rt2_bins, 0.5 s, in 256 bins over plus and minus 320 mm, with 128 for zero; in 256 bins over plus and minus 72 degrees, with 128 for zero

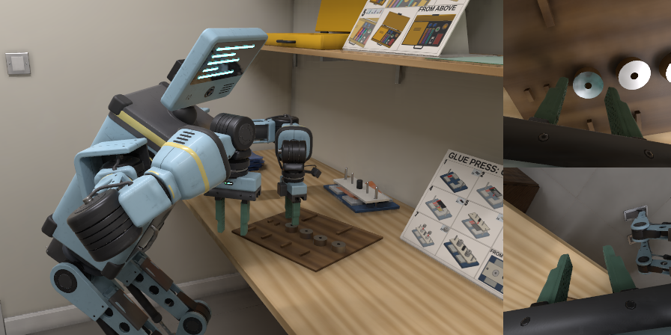R 362 -334 201, -1 -1 -100, -100 8 1, 40. L 438 115 50, 0 0 -100, 46 -89 0, 47. Base. Camera 591 -1255 613, -19 94 -28, 98 20 0

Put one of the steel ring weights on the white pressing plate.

0 128 128 128 128 128 128 162 128 128 121 128 128 128 145 128 128 128
